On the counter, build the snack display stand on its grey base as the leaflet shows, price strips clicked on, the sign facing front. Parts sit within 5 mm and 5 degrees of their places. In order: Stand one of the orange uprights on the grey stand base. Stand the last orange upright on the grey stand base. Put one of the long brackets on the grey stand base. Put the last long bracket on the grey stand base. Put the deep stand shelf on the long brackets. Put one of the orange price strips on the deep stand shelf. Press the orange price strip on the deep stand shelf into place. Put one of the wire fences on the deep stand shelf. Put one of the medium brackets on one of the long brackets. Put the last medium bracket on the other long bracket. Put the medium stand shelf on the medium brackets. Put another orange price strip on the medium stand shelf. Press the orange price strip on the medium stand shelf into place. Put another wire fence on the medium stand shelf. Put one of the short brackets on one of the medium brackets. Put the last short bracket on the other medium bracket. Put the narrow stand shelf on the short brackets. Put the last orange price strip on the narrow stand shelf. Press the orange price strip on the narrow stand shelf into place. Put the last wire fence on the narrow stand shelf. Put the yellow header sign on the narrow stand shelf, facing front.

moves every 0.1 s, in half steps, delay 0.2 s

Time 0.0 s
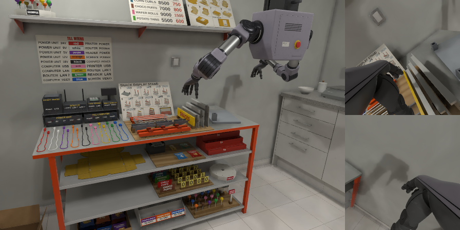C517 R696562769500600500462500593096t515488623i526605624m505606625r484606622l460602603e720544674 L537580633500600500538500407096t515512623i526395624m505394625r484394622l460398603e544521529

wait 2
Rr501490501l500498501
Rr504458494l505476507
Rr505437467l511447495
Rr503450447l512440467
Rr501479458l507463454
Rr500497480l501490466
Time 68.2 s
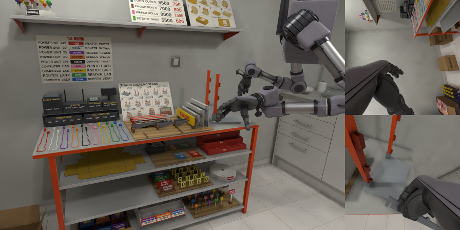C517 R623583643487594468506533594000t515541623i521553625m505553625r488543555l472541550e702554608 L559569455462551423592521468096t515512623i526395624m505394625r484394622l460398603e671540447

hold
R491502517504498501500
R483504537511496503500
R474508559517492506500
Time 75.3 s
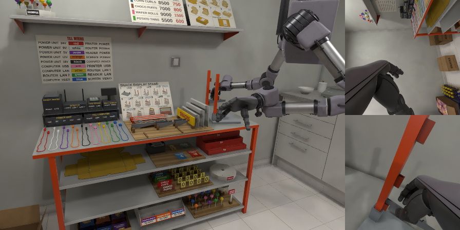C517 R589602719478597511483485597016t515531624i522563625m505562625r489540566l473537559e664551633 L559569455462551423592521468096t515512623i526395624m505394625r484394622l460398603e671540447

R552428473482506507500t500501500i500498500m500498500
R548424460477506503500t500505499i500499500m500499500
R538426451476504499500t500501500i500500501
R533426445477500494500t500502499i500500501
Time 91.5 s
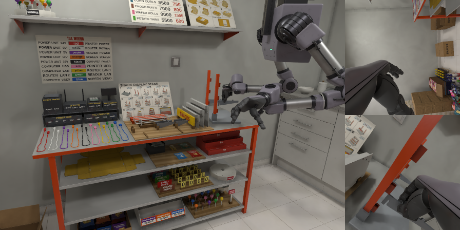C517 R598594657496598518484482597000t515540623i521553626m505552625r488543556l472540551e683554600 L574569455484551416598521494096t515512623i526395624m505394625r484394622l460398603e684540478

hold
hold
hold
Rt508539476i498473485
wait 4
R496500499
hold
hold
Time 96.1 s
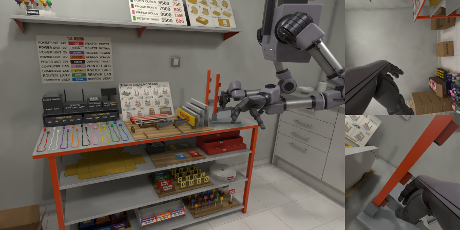C517 R596604656495598518482482597017t515531624i522563626m505562626r489540566l473538559e681555601 L574569455484551416598521494096t515512623i526395624m505394625r484394622l460398603e684540478

R549456538514502500500
R562464557518500501500
R559476571520488506500
R545488576516476507500
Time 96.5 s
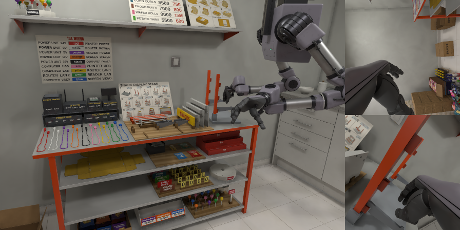C517 R604594662495597524483475595017t515531624i522563626m505562626r489540566l473538559e688551605 L574569455484551416598521494096t515512623i526395624m505394625r484394622l460398603e684540477

R520504562504470507500
R499516544493468504500
R487526527483466500500
R484530518479468496500t500499500i500501500m500502500
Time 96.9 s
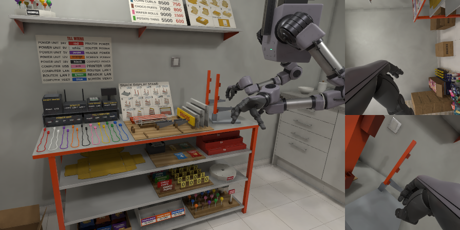C517 R611593677485595529468468589017t515531624i522563626m505562626r489540566l473538559e704535634 L574569455484552416598521494096t515512623i526395624m505394625r484394622l460398603e684540477

R480530514475472494500t500495500i500504500m500505500
R475528511475474494500t500494500i501505500m500506500
R469526508473474493500
R465524507472474491500
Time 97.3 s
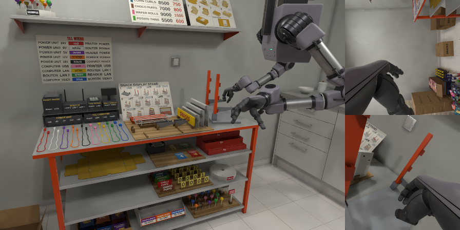C517 R607599679484598510448483584022t515528624i522565626m505565626r489540566l473538559e702522657 L574569455484551416598521494096t515512623i526395624m505394625r484394622l460398603e684540478

R458516508472474491500
R448508510472474494500
R434496513472474497500
R421486514473472501500
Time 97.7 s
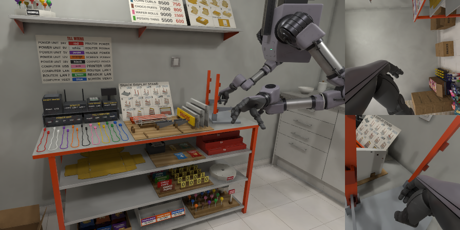C517 R599604680490599488433502574028t515525624i522568626m505568626r489540566l473538559e692514673 L574569455484551416598521494096t515512623i526395624m505394625r484394622l460398603e684540478

R409472520477472506500
R405462518484474510500
R401454517490474513500
R404452511494472514500
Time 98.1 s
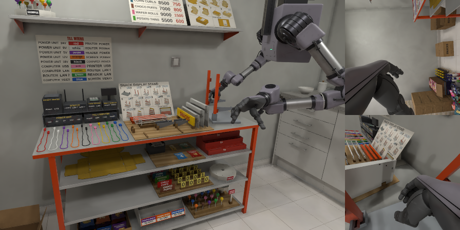C517 R582600683493595469419513558028t515525624i522568626m505568626r489540566l473538559e678509684 L574569455484551416598521494096t515512623i526395624m505394625r484394622l460398603e684540478

R415454500497468514500
R424460486500466514500
R436470470503462511500
R451478459503462508500
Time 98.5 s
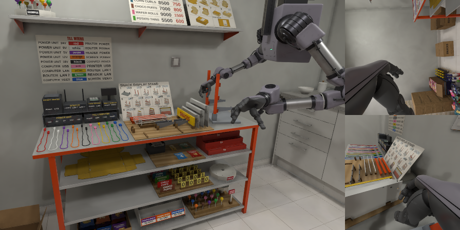C517 R563590683491592463408506538028t515525624i522568626m505568626r489540566l473538559e668512687 L574569455484551416598521494096t515512623i526395624m505394625r484394622l460398603e684540478

R465484453503462506500
R472490452503462506500
R476494448503460506500
R482496448501462504500
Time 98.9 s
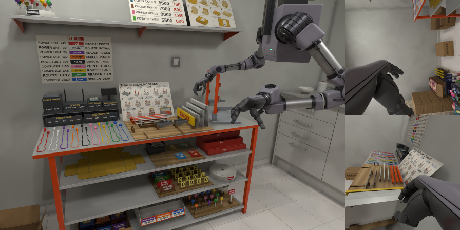C517 R554585675496593463401500512028t515525624i522568626m505568626r489540566l473538559e661522684 L574569455484551416598521494096t515512623i526395624m505394625r484394622l460398603e684540478

R486500449501462504500
R489504452501464504500
R492508455501466504500
R494512460503470503500
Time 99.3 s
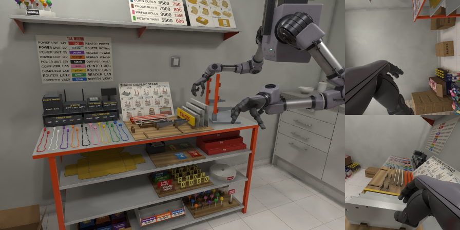C517 R550585664502593464401497484028t515525624i522568626m505568626r489540566l473538559e654532678 L574569455484551416598521494096t515512623i526395624m505394625r484394622l460398603e684540478

R497520472501478501500
R499524482501486501500
R500516492500494500500
R500506497
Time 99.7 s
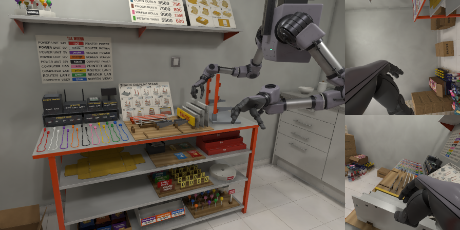C517 R550589657507594466406495466028t515525624i522568626m505568626r489540566l473538559e649540671 L574569455484551416598521494096t515512623i526395624m505394625r484394622l460398603e684540478

hold
R500500500
hold
hold
R500512503
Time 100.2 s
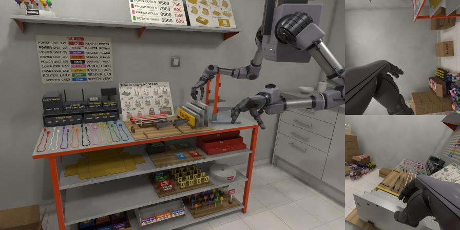C517 R550590656508594466407495464028t515525624i522568626m505568626r489540566l473538559e648542669 L574569455484551416598521494096t515512623i526395624m505394625r484394622l460398603e684540478

R501526504501500499500
R501534501
R500536500
R500532500
R500528500
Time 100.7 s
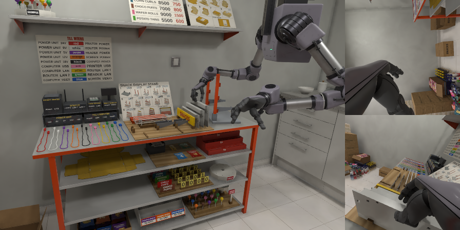C517 R550594656508594467407496464028t515525624i522568626m505568626r489540566l473538559e647544667 L574569455484551416598521494096t515512623i526395624m505394625r484394622l460398603e684540478

R500516500
hold
hold
R500500500t500502500i500497500m500498500
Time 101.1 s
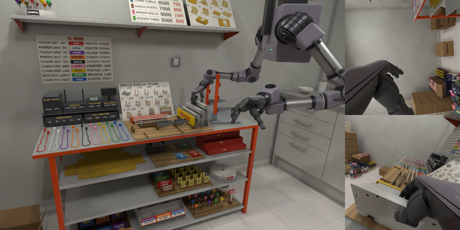C517 R550600656508594467407496464028t515525624i522568626m505568626r489540566l473538559e646546664 L574569455484551416598521494096t515512623i526395624m505394625r484394622l460398603e684540478

Rt500506500i499494500m500494500
Ri499494500
Rt500505500i499494500m500494500
Rt500499500i499493500m500494500
Rt500502499i500497499m500499499
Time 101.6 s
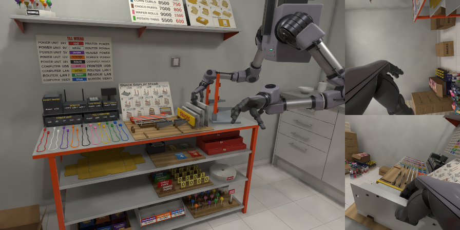C517 R550600656508594467407496464019t515530624i522563626m505564626r489540566l473538559e646546664 L574569455484551416598521494096t515512623i526395624m505394625r484394622l460398603e684540478

Rt502520493i499491496m500493496r500500499l500500499
Rt504538484i499484493m500486492r500500497l500500497
Rt507546475i498477489m500480488
Rt507543476m500479489r500500497l500500498
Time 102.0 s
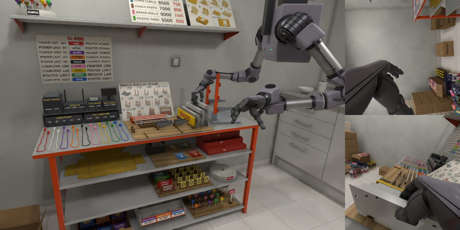C517 R550600656508594467407496464016t515530624i522560626m505561625r489540565l473538559e646546664 L574569455484551416598521494096t515512623i526395624m505394625r484394622l460398603e684540478

Rt507543476i498476489r500500497l500500498
Rl500500498
Rm500478488r500500497l500500498
hold
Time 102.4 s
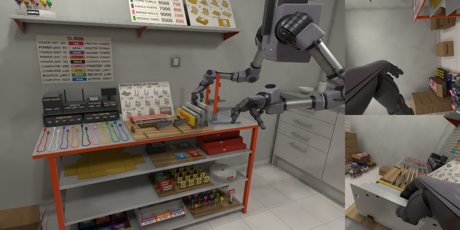C517 R550600656508594467407496464013t514533624i522561625m505561625r489540561l473538556e646546664 L574569455484551416598521494096t515512623i526395624m505394625r484394622l460398603e684540478

Rr500501497l500501498
R499498501
hold
Rr500501499l500501499
R499498501
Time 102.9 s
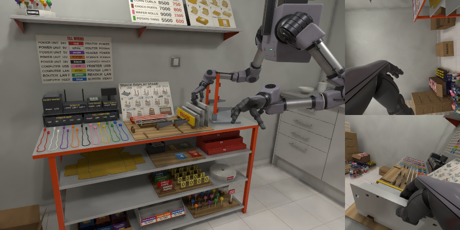C517 R550600656508594467407496464013t514532624i522561625m505561625r488541557l473539552e646546664 L574569455484551416598521494096t515512623i526395624m505394625r484394622l460398603e684540478

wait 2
R499482501
R499466501
R499456501
R500452503
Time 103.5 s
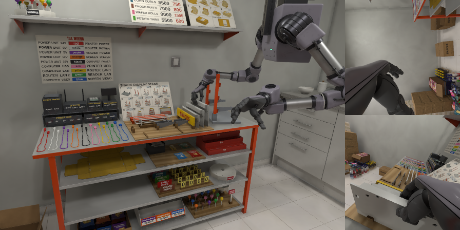C517 R550598657508594467407496464013t514532624i522561625m505561625r488542556l472539552e646546664 L574569455484551416598521494096t515512623i526395624m505394625r484394622l460398603e684540478

R501450504500502497500
R500448508500506494500
R499446518499512487500
R497440525497518483500
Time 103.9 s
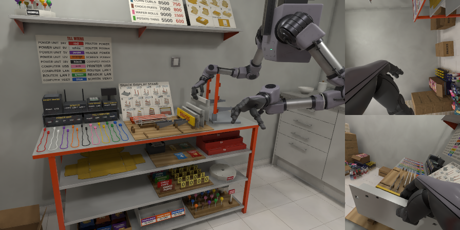C517 R550588657509594467406497465013t514532624i522560625m505561625r488542556l472539552e648541670 L574569455484551416598521494096t515512623i526395624m505394625r484394622l460398603e684540477

R496438530499524479500
R496440530497530477500
R494442528499532479500
R493444527497532480500
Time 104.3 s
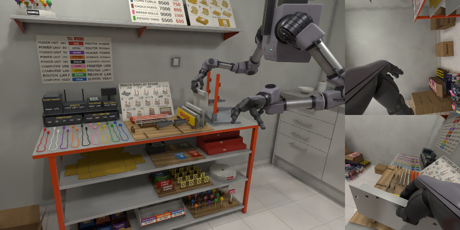C517 R550577662516592464403509479013t514532624i522560625m505561625r488542556l472539552e647534677 L574569455484551416598521494096t515512623i526395624m505394625r484394622l460398603e684540477

R491446523496534482500
R490448518496534484500t509543476r500501499l500501499
R490448516494534486500
R490450513494534486500
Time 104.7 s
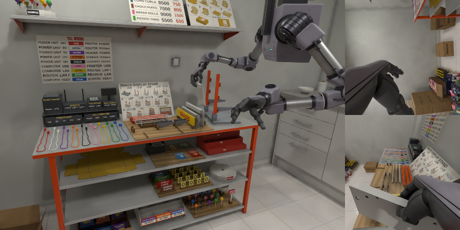C517 R548565667519589458403522503013t513532624i522560625m505561625r488542556l472540552e645527682 L574569455484551416598521494096t515512623i526395624m505394625r484394622l460398603e684540477

R489450511494536489500
R489454508493536490500
R489452506492536492500
R487454501490536493500
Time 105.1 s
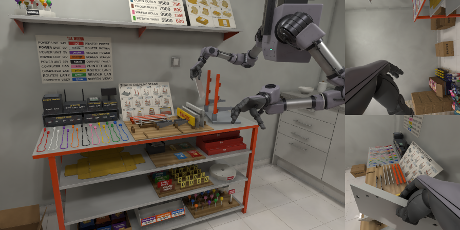C517 R546555669515585450409531526013t514532624i522561625m505561625r488543555l472540551e643522686 L574569455484551416598521494096t515512623i526395624m505394625r484394622l460398603e684540478

R486454500490536493500
R487454499487536493500
R484454496486536494500
R486456494486534497500
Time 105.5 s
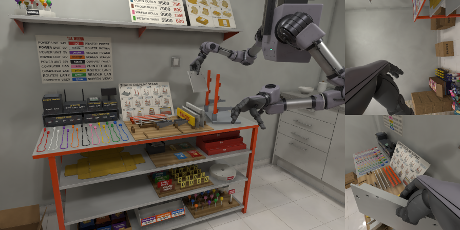C517 R543546669505581442420538547013t514532624i522561625m505561625r488543555l472540551e642518688 L574569455484551416598521494096t515512623i526395624m505394625r484394622l460398603e684540478

R486456489484534499500
R487458487484534499500
R487460484482534499500
R486458483480534500500
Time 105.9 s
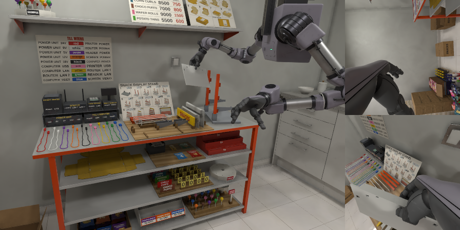C517 R540536667491575434435546560013t514532624i522561625m505561625r488543555l472540551e641514690 L574569455484551416598521494096t515512623i526395624m505394625r484394622l460398603e684540478

R486458480480532500500
R487460476477530500500
R487460473476530501500
R489460472475528500500
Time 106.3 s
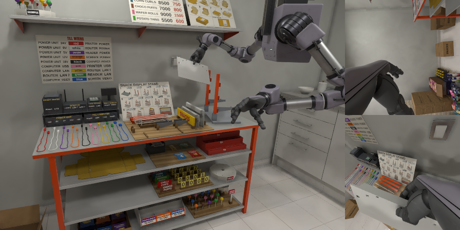C517 R536528662474565429451555568013t514532624i522561625m505561625r488543555l472540551e639513690 L574569455484551416598521494096t515512623i526395624m505394625r484394622l460398603e684540478

R490462467473528501500
R492464466473524501500
R493470470476520501500
R493474473479516501500
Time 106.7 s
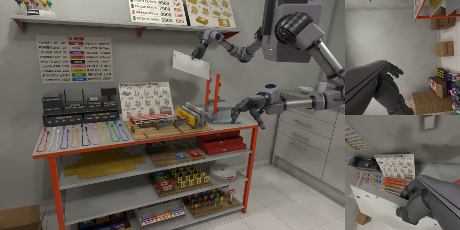C517 R534520656459552425464566566013t514532624i522561625m505561625r488543555l472540551e638513690 L574569455484551416598521494096t515512623i526395624m505394625r484394622l460398603e684540478

R496478476482514501500
R497482480484510501500
R497490489489506500500
Ri498475488m500479489
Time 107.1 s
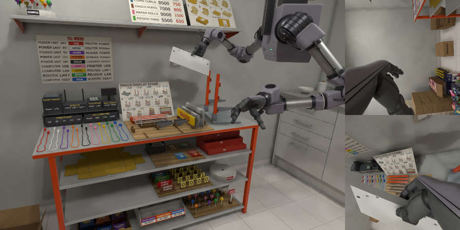C517 R533514650449541424471575559013t514532624i522561625m505561625r488543555l472540551e637513690 L574569455484551416598521494096t515512623i526395624m505394625r484394622l460398603e684540478

R500498500
hold
hold
hold
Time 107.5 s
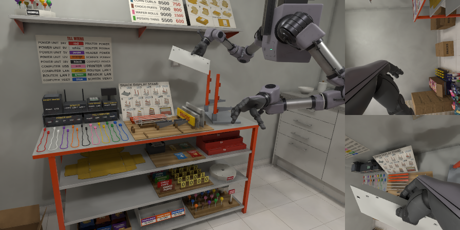C517 R533514649448538423473577557013t514532624i522560625m505561625r488543555l472540551e637513690 L574569455484551416598521494096t515512623i526395624m505394625r484394622l460398603e684540478

B497501493
B491501479
B483501464
B476501451
B471502439
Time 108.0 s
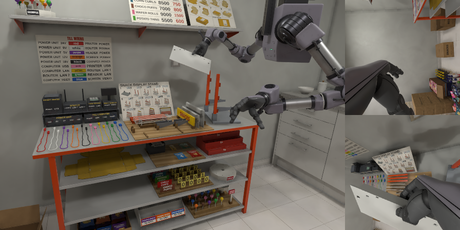C517 R536513651446538425474577558013t514532624i522560625m505561625r488543555l472540551e642513690 L573569456482551416597521492096t515512623i526395624m505394625r484394622l460398603e684540476

B468503431
B465504426
B464504423
R500500500500500500500t509543475 B465503427
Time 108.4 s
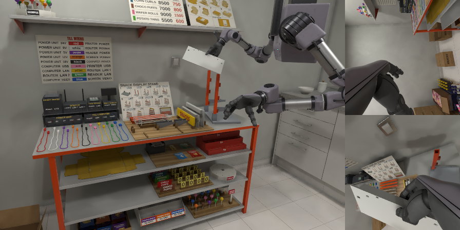C517 R564513666435538435484577561013t514532624i522560625m505561625r488543555l472540551e675513687 L569569467468551420595521476096t515512623i526395624m505394625r484394622l460398603e681540469

R497498500 B468503431
B471502437
R499498499 B476502447
B482501462
